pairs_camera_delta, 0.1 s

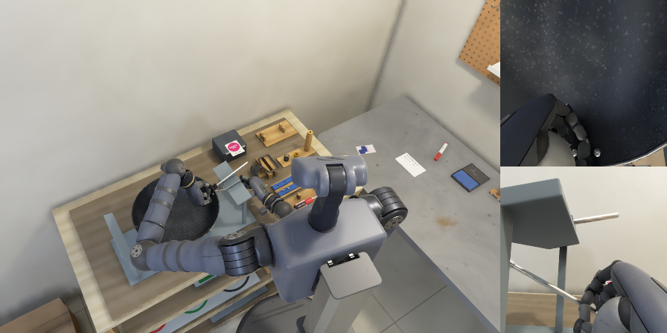R -52 85 1701, -82 8 57, -13 -99 -5, 0, tips 18 41 105, 19 55 107, 7 45 63, -11 43 56, -22 42 51. L -148 106 1584, 70 0 72, 16 -97 -16, 0, tips 18 -36 106, 19 -54 108, 7 -43 66, -10 -40 59, -21 -40 53. Base. Camera 1478, 2 -62 -78

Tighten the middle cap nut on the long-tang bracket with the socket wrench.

R: position x=-1 y=+0 z=-1 rotation rx=-4.5 ry=+0.3 rz=-4.8 thumb thumb_x=+3 thumb_y=+22 thumb_z=-14 index index_x=+9 index_y=-30 index_z=-34 ring ring_x=+1 ring_y=-1 ring_z=+0 little little_x=+0 little_y=+0 little_z=+0 | L: position x=+0 y=+0 z=+0 rotation rx=+3.2 ry=-0.7 rz=+3.2 thumb thumb_x=+1 thumb_y=-3 thumb_z=-1 index index_x=+1 index_y=+4 index_z=-2 middle middle_x=+0 middle_y=-1 middle_z=-2 ring ring_x=+0 ring_y=-1 ring_z=-2 little little_x=+0 little_y=-1 little_z=-1 | base forward=+0 left=+0 turn_left=+0.0
